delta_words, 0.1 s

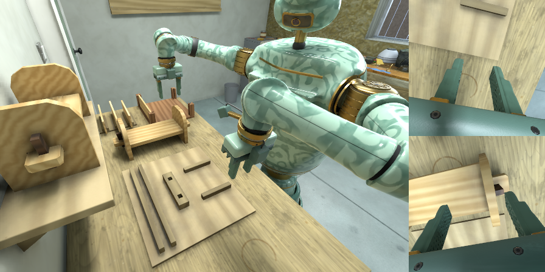R -148 346 838, 0 100 -1, 87 1 49, 70. L 90 359 378, -9 98 15, 87 1 48, 36. Base. Camera 555, 0 56 83, 100 0 0

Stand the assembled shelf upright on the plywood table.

R left 1 up 1 away 1 tipaway 0 L right 0 B500500500
